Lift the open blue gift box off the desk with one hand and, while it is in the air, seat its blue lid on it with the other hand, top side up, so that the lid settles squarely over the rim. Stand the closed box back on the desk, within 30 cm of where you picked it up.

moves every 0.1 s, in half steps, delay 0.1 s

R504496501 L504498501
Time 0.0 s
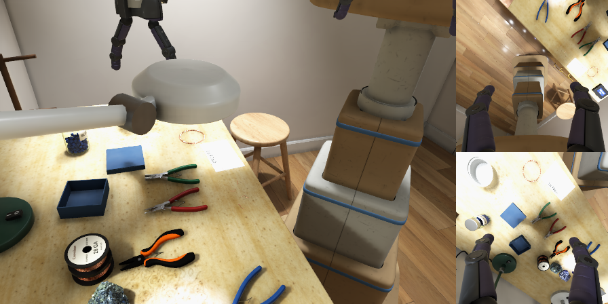C535 R461558397500600500589500454126t500426646i500574647e461466446 L557523366500600500411500546126t500575646i500426647e606444346

R504500501e498514499 L504502501
R504512501e498534501 L504512501e497516503
R502528501e497556503 L504528501e498532501
R502540501e498570501 L504540501e498544501
R501548502e498576501 L504550501e496550499
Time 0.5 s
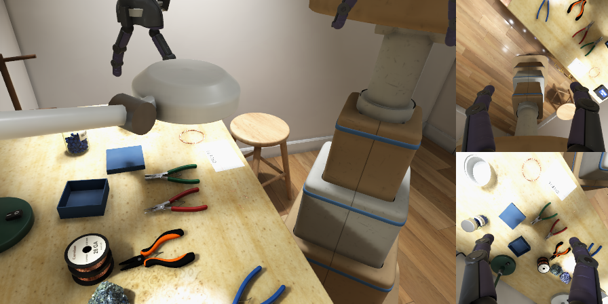C535 R461564397500600500589500454126t500426646i500574647e460476447 L557528365500600500411500546126t500575646i500426647e606449346

R503550503e498572499 L504552501e496552499
R504546501e498566499 L504548501e496548501
R504542499e499560498 L504542501e498546501
R504542501e499558498 L503542503e496548501
R504540501e499552498 L503542503e494550498
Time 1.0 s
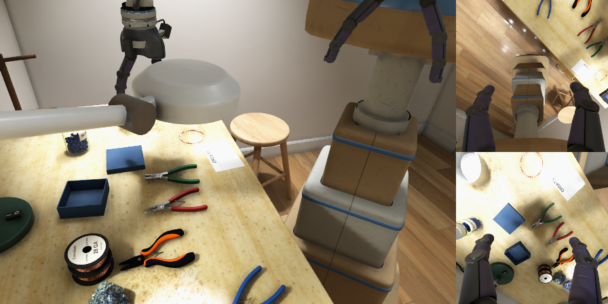C535 R461576397500600500589500454126t500426646i500574647e460490447 L557540365500600500411500546126t500575646i500426647e606459345

R501532502e499540498 L504534501e496544499
R504532501e499538498 L504534501e498544499
R504538501e499544498 L504538501e498546499
R504540501e499546498 L504540501e498546501
R502528501e499540498 L504530501e499538504
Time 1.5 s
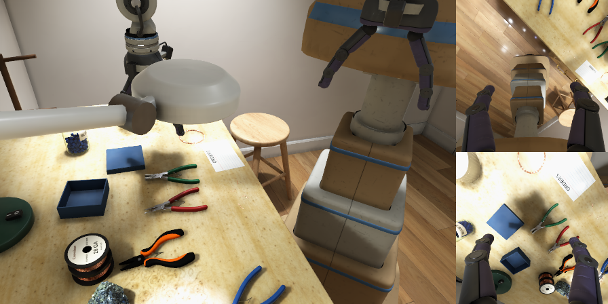C535 R461586397500600500589500454126t500426646i500574647e460502447 L557551366500600500411500546126t500575646i500426647e605472344

R502514501e497526495 L504516501
hold
R504496501 L504496501
hold
hold
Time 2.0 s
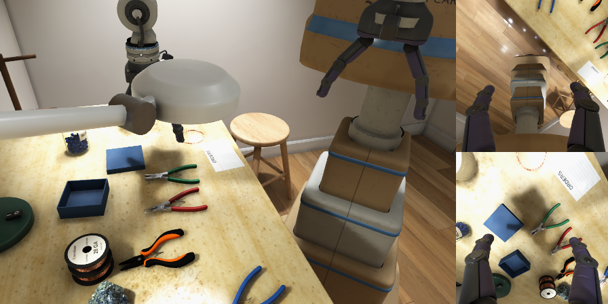C535 R461589397500600500589500454126t500426646i500574647e459507447 L557554366500600500411500546126t500575646i500426647e605476345

R501500498500502500500t500501500i500499500 L502502501499500502500t500499500i500501500
R496508484502510499500t500512500i500488500 L495508496502494509500t500488500i500512500e505502491
R489516472503520497500t500507502i500489503e505496456 L486516492501488517500t500493503i500511504e514504479
R482522468504528495500t500502499i500498499e506494450 L481522486505484520500t500498500i500503500e520506475
R476522474504534495500t500501499i500498499e507496454 L481524488506482521500t500499499i500502499e520510473
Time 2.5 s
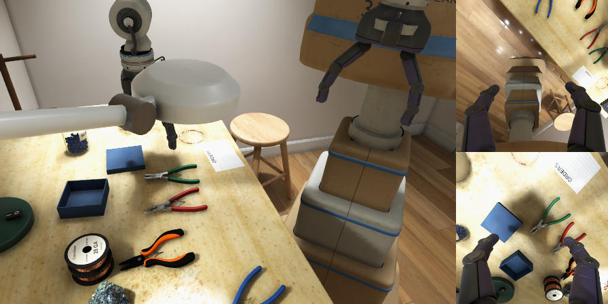C535 R459592393502600502584499446114t500434647i500564648e460507443 L554557364493600501409493541115t500567648i500435648e607477342

R475520486506536493500t500501499i500500498e507498460 L481522488508480521500t500500498i500499498e520520468
R473516494504536495500t500503500i500497499e507498469 L482518489509480519500t500498499i500501499e520526466
R470514504504536495500t500504501i500494501e505500476 L485518487511480518500t500497500i500501500
R468514511506534495500t500516502i500476502e504502480 L486518485512478516500t500488502i500518502
R465514521506536495500t500504501i500492501e506508485 L484520483514476515500t500497500i500502500
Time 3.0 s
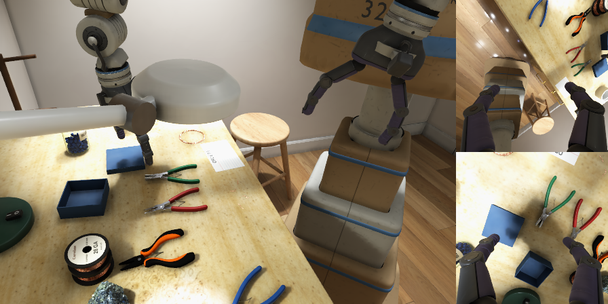C535 R450598391510599505560498420100t500440647i500557648e461506433 L548563360474596507406474520107t500562647i500439648e613484333

R461512528505536497500t500512501i500482501 L484520483517476513500t500492501i500513501
R458510536505534497500t500493498i500513498 L482516482519476514500t500504498i500493498
R457514546505530497500 L486522483519476512500t500503499
R462508543503524497500 L490514485516478509500
R471504535502516499500 L493508490513484506500
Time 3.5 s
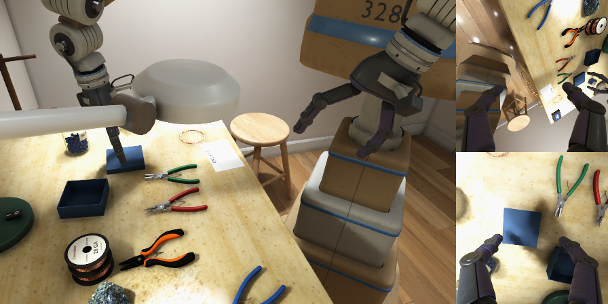C535 R439602401515599505535500406104t500438646i500559647e461509433 L543568356463592515407463495106t500562646i500439647e619493325

R483500522502510501500 L497504495509490505500
R494498513 L499500498
hold
L503498503
hold
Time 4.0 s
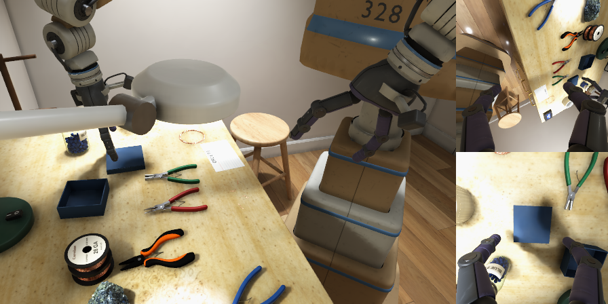C535 R436603404516599505531500405107t500438646i500561647e461510434 L542569355460590517408462489107t500562646i500438646e620496324

hold
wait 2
R506494502
R508492502 L506496502
R508494502
hold
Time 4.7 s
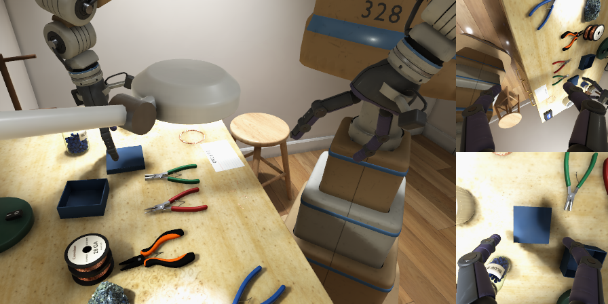C535 R437602404516599506531501405107t500438646i500561647e461510434 L542569355460590517408462489107t500562646i500438646e620495324

hold
hold
R507516504498500499500t500504501i500495501
R507536504t500511501i500486502
R507546504t500505501i500493501
R508544502t500510501i500485501
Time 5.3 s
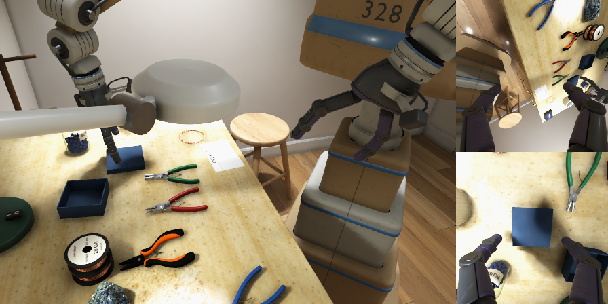C535 R437606404516599505531500405098t500442647i500557647e461512434 L542569355460590517408462489107t500562646i500438646e620495324

R508536502t500495499i500506499
R505524504
R505510504
hold
hold
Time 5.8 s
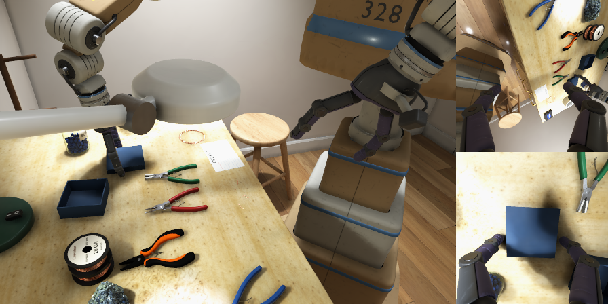C535 R438615404516599505531500405100t500441646i500557647e462517432 L542569355460590517408462489107t500562646i500438646e620495324

R504496501500502500500t500511500i500495500
Rt500516500i500489500
Rt500513500
Ri500489500
Rt500494500i500497500
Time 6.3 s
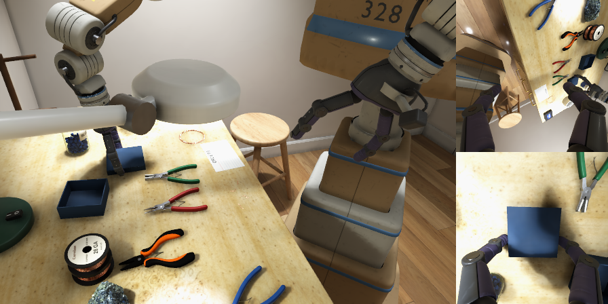C535 R438615404516599505530500405082t500452646i500551647e463517432 L542569355460590517408462489107t500562646i500438646e620495324

Rt500499500i500491500
Rt500506501i500485500
Rt500510500i500487500
Rt500515499i500484499
Rt500515499
Ri500483498
Rt500512499
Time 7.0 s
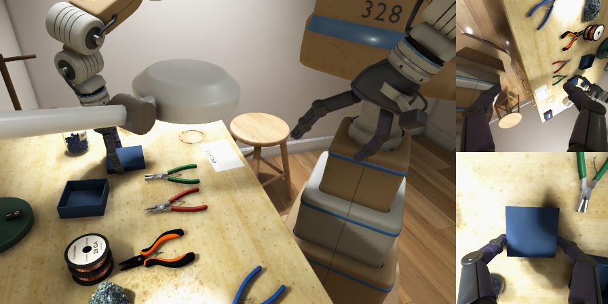C535 R438615404516599505530500405079t500452646i500547647e463517432 L542569355460590517408462489107t500562646i500438646e620495324

hold
R504492501 L502498501502498501500
R508472500 L497504495508492502500
R514450494 L491510489513486504500
R530436484497510497500 L488512484517480505500
R546434472495520494500 L489514482522476504500
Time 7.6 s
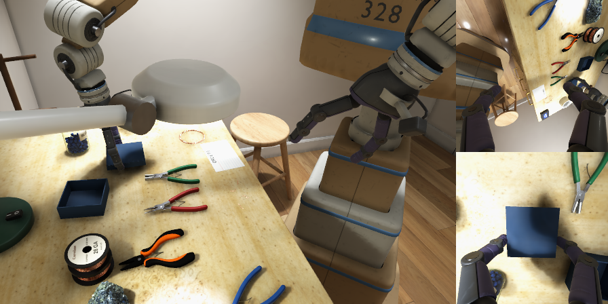C535 R439609403516599504529499404079t500452646i500547646e461513436 L540571354458588520410461481107t500562646i500438646e622500323

R562440460496526491500 L487516482524474503500
R573450450497528489500e500478500 L487514482524474503500
R583460445495530488500e498478499 L487512480524476503500
R585468444495530488500 L490512483523478500500
R588476442496528486500 L492512483521478500500
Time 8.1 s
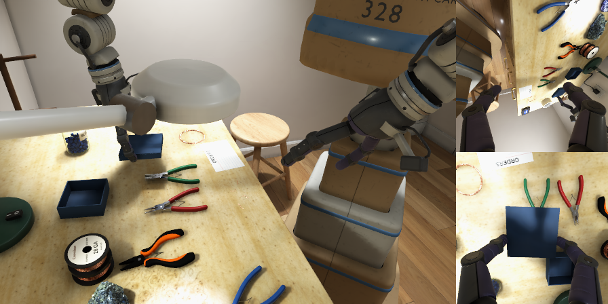C535 R454597392523597497508495400079t500452646i500547646e460507439 L537574349451583527417466456107t500562646i500438646e624507321

R586484442496526486500 L490510483519480499500
R589486438498526487500 L490510483520480497500
R588488440498528487500 L492510485520482497500
R588492440498528487500 L492508485518482497500
R588494442498526485500 L492508483518480497500
